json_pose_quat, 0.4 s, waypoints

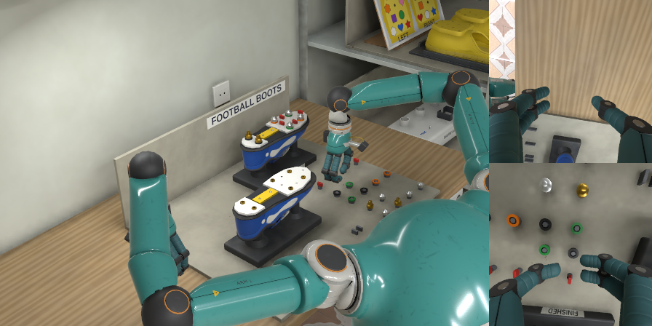R 552 -161 73, 0 -1 -100, -43 90 -1, 25, tips 0 -22 130, 12 20 130, -12 20 130. L 349 458 177, 0 -1 -100, 91 41 0, 62, tips 0 40 145, 12 -39 146, -12 -39 147. Base. Camera -741 850 1076, 76 -42 -50, -51 -86 -5
{"right": {"position": [0.552, -0.161, 0.073], "rotation": [0.001, 0.223, -0.975, 0.003], "gripper": 0.025, "thumb": [0.000, -0.022, 0.130], "index": [0.012, 0.020, 0.130], "middle": [-0.012, 0.020, 0.130]}, "left": {"position": [0.349, 0.458, 0.177], "rotation": [0.004, 0.545, 0.838, -0.003], "gripper": 0.062, "thumb": [0.000, 0.040, 0.145], "index": [0.012, -0.039, 0.146], "middle": [-0.012, -0.039, 0.147]}, "base": [0.000, 0.000, 0.000]}

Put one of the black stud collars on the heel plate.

{"right": {"position": [0.552, -0.156, 0.056], "rotation": [0.002, 0.258, -0.966, 0.003], "index": [0.012, 0.021, 0.130], "middle": [-0.012, 0.021, 0.130]}, "left": {"gripper": 0.063, "thumb": [0.000, 0.041, 0.145]}}
